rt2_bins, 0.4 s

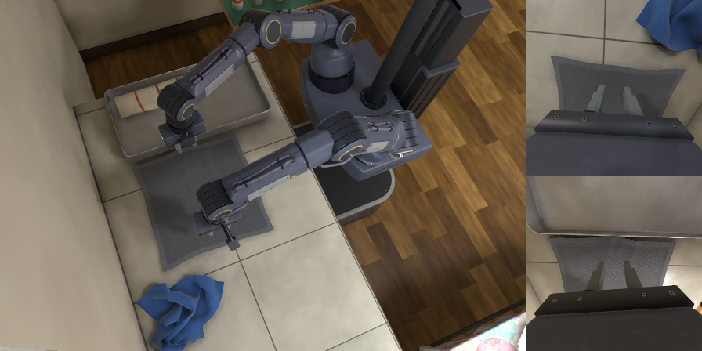R 623 7 96, -1 0 -100, -99 -11 1, 34. L 624 260 86, -1 0 -100, 100 -1 -1, 34. Base. Camera 714 575 1230, -21 -33 -92, -92 39 7

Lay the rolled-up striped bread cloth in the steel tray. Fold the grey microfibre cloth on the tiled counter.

0 128 131 112 129 127 106 177 132 124 110 128 128 128 177 128 128 128
